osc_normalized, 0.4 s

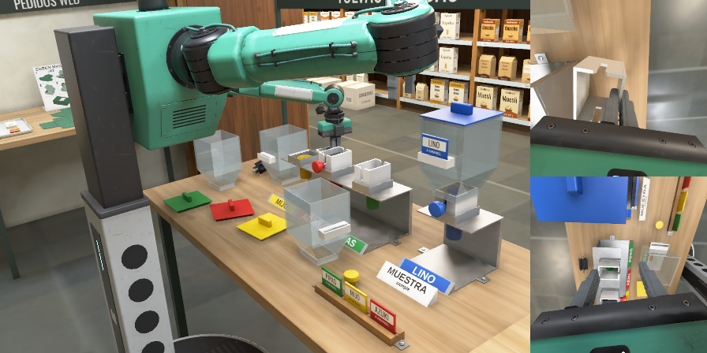R 500 -362 439, 0 0 -100, -98 -21 0, 60. L 699 133 114, 0 0 -100, 96 -26 0, 3. Base. Camera -396 -1209 710, 48 80 -36, 84 -53 -8

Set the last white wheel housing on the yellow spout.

[0.000, 0.000, 0.000, 0.000, 0.000, 0.000, -0.10, 0.098, -0.132, 0.370, 0.001, -0.003, -0.442, 1.00, 0.000, 0.000, 0.000]
